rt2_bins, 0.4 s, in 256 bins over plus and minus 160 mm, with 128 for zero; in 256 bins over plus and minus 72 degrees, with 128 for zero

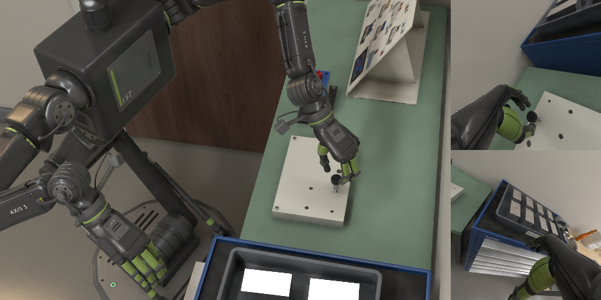R 401 -376 203, 0 0 -100, 100 0 0, 96, tips 15 -12 123, 21 106 124, 4 106 125, -13 107 122, -28 104 102. L 591 93 97, 0 0 -100, -98 18 0, 33, tips 15 -23 124, 24 -71 125, 6 -72 125, -10 -40 66, -21 -39 59. Base. Camera 1031 -796 1302, -44 51 -74, 82 57 -10

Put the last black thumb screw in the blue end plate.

0 128 128 128 128 128 128 0 128 128 128 128 128 128 128 128 128 128 128 128 128 128 128 128 129 116 128 128 128 201 128 123 128 128 130 128 128 131 128 128 128 127 128 128 128 128 128 128
